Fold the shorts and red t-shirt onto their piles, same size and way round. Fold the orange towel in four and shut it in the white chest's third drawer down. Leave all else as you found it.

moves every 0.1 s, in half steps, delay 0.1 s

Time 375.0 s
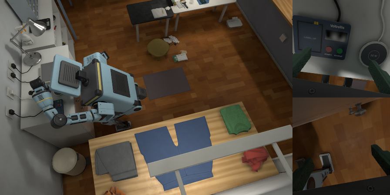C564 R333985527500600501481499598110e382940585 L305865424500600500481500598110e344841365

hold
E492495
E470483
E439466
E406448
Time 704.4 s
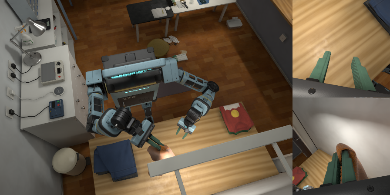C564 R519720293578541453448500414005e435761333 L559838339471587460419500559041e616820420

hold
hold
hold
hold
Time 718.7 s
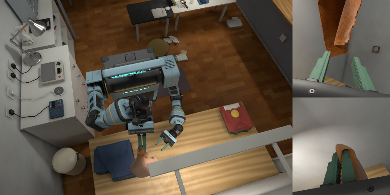C564 R498726290507541409400500493005e437754337 L523841321434464434429501570041e562874433

R490504499500514500500 L485500502497496505500
R490502499500512500500 L487498503497494503500
R492500500500510500500 L487498503497494503500
R492502500500510500500 L487500503
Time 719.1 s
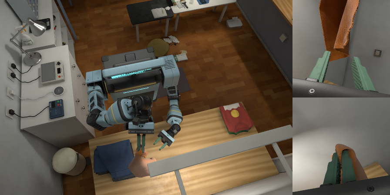C564 R496727290498541409400500502005e438754338 L520841321438461432426500568041e557875434

R492502500500510500500 L489498503499498504500
R494502500500508502500 L491498502497496503500
R498500501500506502500
L498500501500500500500
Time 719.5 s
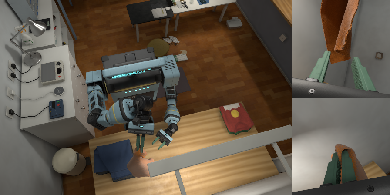C564 R494728290492541409400500509005e439753338 L517840322441458431424500565041e552876435

R500500500 L500500500
hold
hold
hold
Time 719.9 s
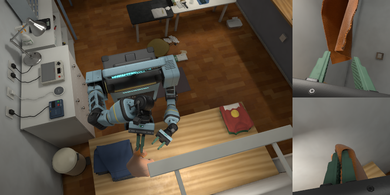C564 R494728290490541409401499510005e439753339 L517841322441458431424500565041e552876435

hold
hold
hold
hold
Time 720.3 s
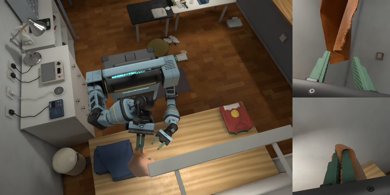C564 R494728290490541409401499510005e439753339 L517841322441458431424500565041e552876435

hold
hold
hold
hold
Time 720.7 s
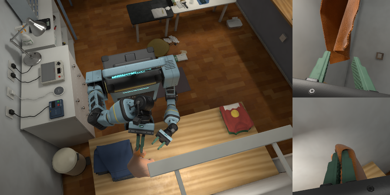C564 R494728290490541409401499510005e439753339 L517841322441458431424500565041e552876435

hold
hold
hold
hold
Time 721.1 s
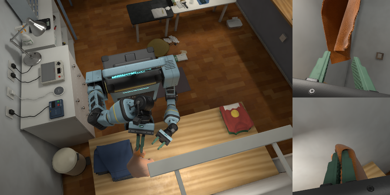C564 R494728290490541409401499510005e439753339 L517841322441458431424500565041e552876435

hold
hold
hold
hold
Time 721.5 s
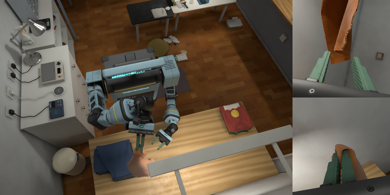C564 R494728290490541409401499510005e439753339 L517841322441458431424500565041e552876435

hold
hold
hold
hold
